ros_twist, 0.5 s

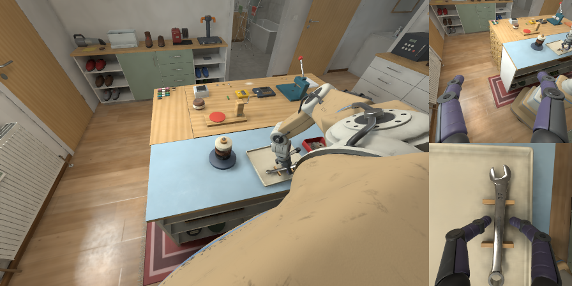R 141 -627 879, -20 -39 -90, -90 44 0, 31, tips 0 -24 146, 0 24 147. L 296 491 1345, 55 -66 -51, -73 -67 8, 126, tips 0 75 146, 0 -74 147. Base. Head -42 48. Camera 56 -27 1584, 50 -46 -74, -67 -74 1

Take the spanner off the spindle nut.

right_twist: {linear: {x: 0.000, y: -0.001, z: 0.000}, angular: {x: 0.00, y: -0.01, z: -0.01}}
right_gripper: {position: 0.022}
right_thumb: {thumb_x: 0.000, thumb_y: 0.008, thumb_z: 0.000}
right_index: {index_x: 0.000, index_y: -0.010, index_z: 0.000}
left_twist: {linear: {x: 0.000, y: 0.000, z: 0.000}, angular: {x: 0.00, y: 0.00, z: 0.00}}
left_gripper: {position: 0.126}
left_thumb: {thumb_x: 0.000, thumb_y: 0.000, thumb_z: 0.000}
left_index: {index_x: 0.000, index_y: 0.000, index_z: 0.000}
cmd_vel: {linear: {x: 0.000, y: 0.000}, angular: {z: 0.000}}
head: {pan: 0.00, tilt: 0.00}
